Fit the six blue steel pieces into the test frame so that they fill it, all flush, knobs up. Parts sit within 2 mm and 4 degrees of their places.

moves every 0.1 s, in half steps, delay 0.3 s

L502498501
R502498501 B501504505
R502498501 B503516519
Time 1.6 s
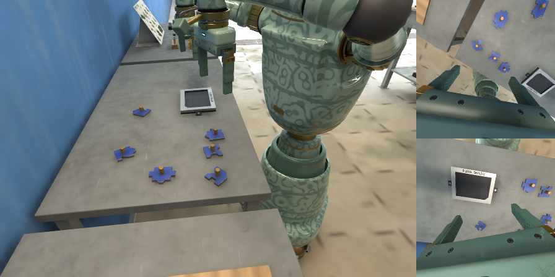C536 R481575476500600501546501411110e481534547 L503564390500600500455500589110e565522354

B506531536
B508543550
L504502489 B510551559
B510554563
B509551560
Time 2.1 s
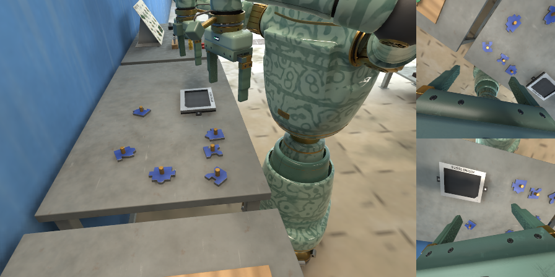C536 R485575453500600500554500416110e478534523 L515564369500600499446501584110e581521339

B508544551
B506533538
B503518521
hold
hold
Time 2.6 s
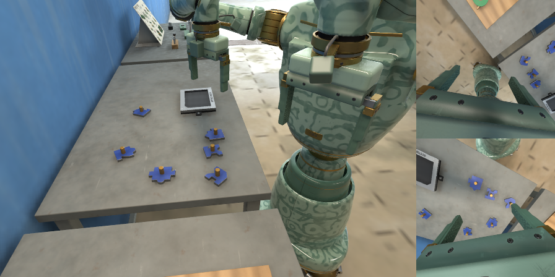C536 R502575404500600501570501429110e480534473 L548564329500600500430500571110e618522314

hold
hold
L504500498
hold
hold
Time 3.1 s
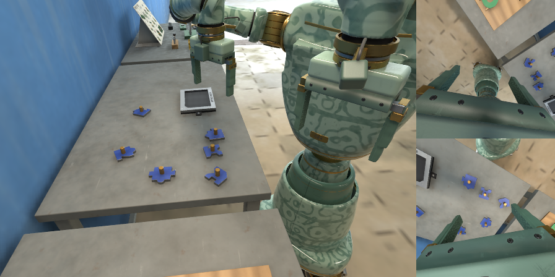C536 R502575403500600501571501430110e480534471 L550564328500600500429500571110e620522313

hold
hold
R501502498500504500460
R501508494500512500460
R501520482500526500460
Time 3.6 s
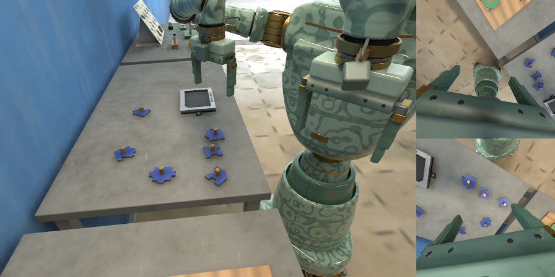C536 R502575403500600501571501430110e480534470 L550564328500600500429500571110e620521313

R501532470500542500468
R502546462500554500500
R505554456500562500500
R503558455500566500500
R503558455497566501500
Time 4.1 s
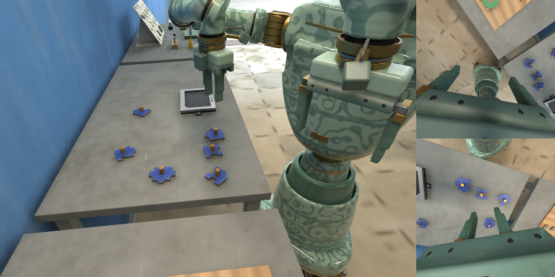C536 R502582397500600501546501411038e479538464 L550564328500600500429500571110e620521313

R503558455497566501500
R501558454500566500500
R501558454500564500500
R504556458499562502500
R502554464497552501500e508550470
